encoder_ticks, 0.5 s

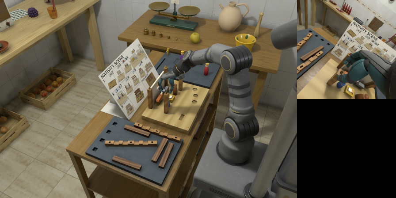R joints 41 15 3 110 48 42 -67, 456 -175 196, -1 24 -97, 100 -1 -2, 36, tips 12 15 105, 18 64 106, 3 64 106. Torso joints 526. Base. Camera 36 748 1052, 37 -65 -67, -89 -46 -5
2510,2220,2078,3304,2600,2523,1290,36,12,15,105,18,64,106,3,64,106,526,0,0,2048

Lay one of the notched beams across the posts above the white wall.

2474,2260,2133,3188,2514,2703,1146,36,12,15,105,18,64,106,3,64,106,525,0,0,2048
